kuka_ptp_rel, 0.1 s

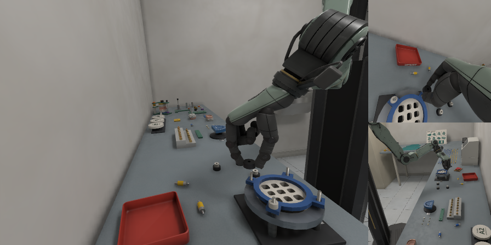R joints -22 22 84 -37 -98 73, 645 105 128, 0 0 -100, 52 -86 0, 10, tips 20 35 149, 21 75 150, 9 53 79, -14 51 70. Torso joints 748. Camera 929 355 317, -44 -86 -25, -88 48 -8

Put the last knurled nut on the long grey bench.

PTP_REL {A1 1.79, A2 -1.54, A3 1.39, A4 -0.02, A5 0.35, A6 -0.19}
GRIP(0.0)
SET_thumb({thumb_x 0.4, thumb_y 1.1, thumb_z -0.5})
SET_index({index_x 0.5, index_y -1.2, index_z -0.1})
SET_middle({middle_x 0.0, middle_y -0.1, middle_z -1.0})
